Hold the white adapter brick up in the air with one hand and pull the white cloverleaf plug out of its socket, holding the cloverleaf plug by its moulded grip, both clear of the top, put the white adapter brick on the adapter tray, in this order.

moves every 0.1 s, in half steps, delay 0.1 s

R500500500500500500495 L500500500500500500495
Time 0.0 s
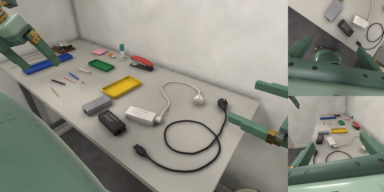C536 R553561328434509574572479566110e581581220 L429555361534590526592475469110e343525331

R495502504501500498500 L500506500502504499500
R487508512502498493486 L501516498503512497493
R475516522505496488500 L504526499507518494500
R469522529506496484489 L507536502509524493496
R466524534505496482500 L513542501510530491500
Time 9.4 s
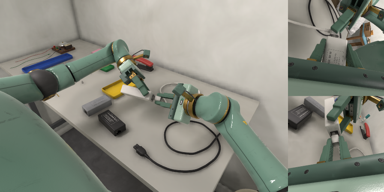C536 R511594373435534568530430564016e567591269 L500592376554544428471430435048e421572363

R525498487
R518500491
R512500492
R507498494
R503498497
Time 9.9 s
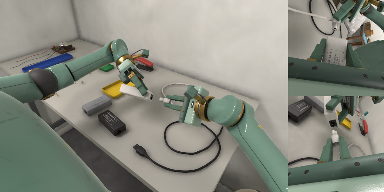C536 R517594371435534568531430564016e570590264 L500592376554544428471430435048e420572363

hold
hold
R498498499
hold
R496502499499500496500 L497500505502496499500
R492510500495500491500 L494500516506492500500
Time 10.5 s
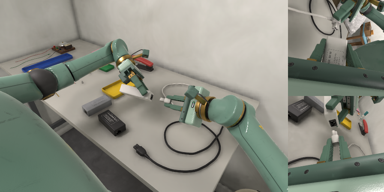C536 R517594371435534568531430564016e570590264 L500592376554544428471430435048e420572363

R488520501494500485500 L490502530511484503500e483510499
R484528502492500479500 L487502541516478504500
R482536503489500476500 L484504548518474503500
R482544503489500474500 L483504552519472503500
R486548502492500479500 L484504554519470503500
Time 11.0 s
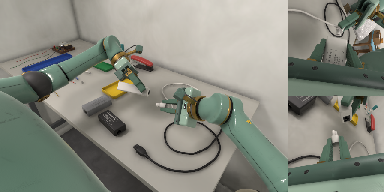C536 R514601372441548565520430569016e570587268 L497594385563553443484437424048e414574363

R492548500495500489500 L484506554519470503500
R498540501 L482504555521472502500
R500528500499500498500 L482506555520472505500
R499516498499500498511e493512496 L482506555520470505500
L480506553520470505500
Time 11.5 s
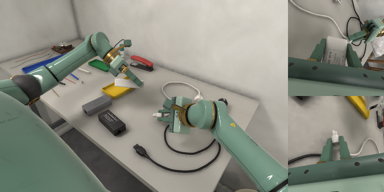C536 R512612372447556563512431571016e568588270 L492596401573563474509453412048e406576362

R503500495498500501513 L480506553521472502500
R507488490 L480506553521472502500
R515478479500500500516 L480508553519470503500
R527466470 L481510553519470503500
R536452459500500500510 L479512551520470505500
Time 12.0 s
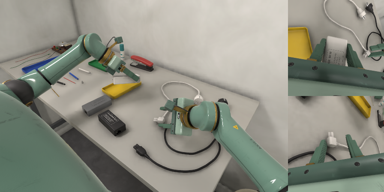C536 R514611370447557563512432572050e569588268 L487599417573568507536471411048e400580360

R540436451 L479512551520470505500
R537434454 L478514550521472502500
R528444465 L478520550521472502500
R515464479 L481524545518472503500
R506484490 L483524536516476504500e510524485
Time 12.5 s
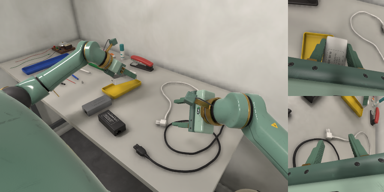C536 R523596359447557563512431572060e580580259 L481603431564566539559489420048e399584357

L487522527513480503500e510522485
L491520519511486501500e504512491
L494512510507492502500e499504496
hold
L499500498
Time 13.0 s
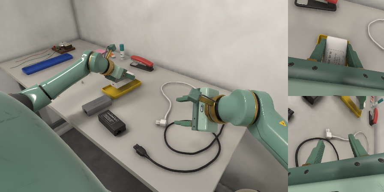C536 R524594358447557563512432572060e580579258 L478609438555562556572500430048e400588354

hold
hold
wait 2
R499496498
hold
hold
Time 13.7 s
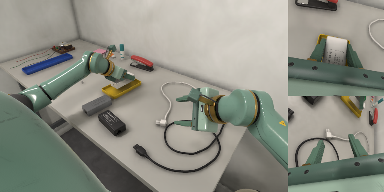C536 R524594358447557563512432572060e580579258 L478610438555562556572500430048e400588354

hold
L498498499
L495502497
L493506496500498500500
L493508498
L498508499
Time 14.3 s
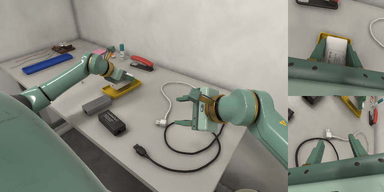C536 R524594358447557563512432572060e580579258 L477611438554562557572500431048e399589354

L499508498
L499508498
L499508498
L499508498
L499508498
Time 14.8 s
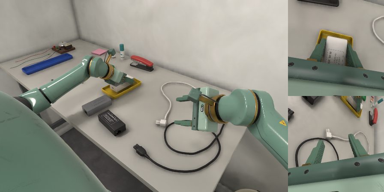C536 R524594358447557563512432572060e580579258 L477614438554562557572500431048e400590353

L499508498
L499508498
L499506498
L499496498
hold
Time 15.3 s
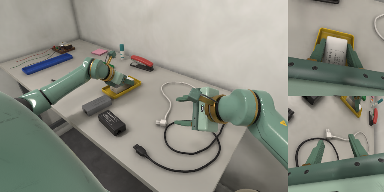C536 R524594358447557563512431572060e580579258 L477616438554562557572500431048e400590353

L498496501
hold
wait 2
L500498500500500500510
hold
hold
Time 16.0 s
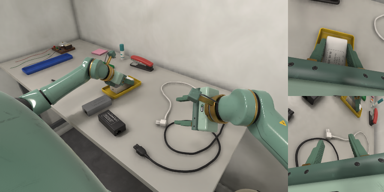C536 R524594358447557563512432572060e580579258 L476616438554562557572500431058e400590353

hold
L496494495
L490476488
L483454482
L474436472
L467428463
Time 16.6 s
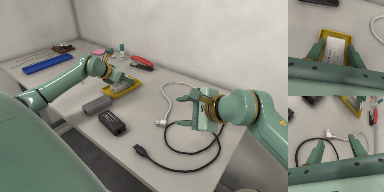C536 R524594358447557563512432572060e580579258 L474610436554562557573500431058e396589353

L466432462
L470444467
L477458475
L485472483
L493486491
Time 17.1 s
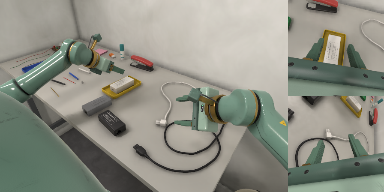C536 R524594358447557563512431572060e580579258 L467594427554562557573500431058e384584353

L497494497
hold
hold
hold
hold
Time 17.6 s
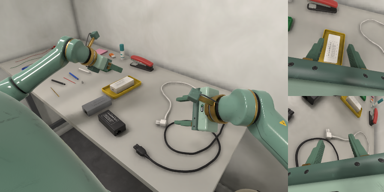C536 R524594358447557563512432572060e580579258 L465592426554562557572500431058e383583353

hold
hold
hold
hold
hold
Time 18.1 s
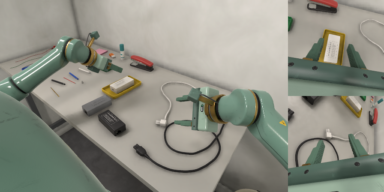C536 R524594358447557563512431572060e580579258 L465592427554562557572500431058e383583353

done
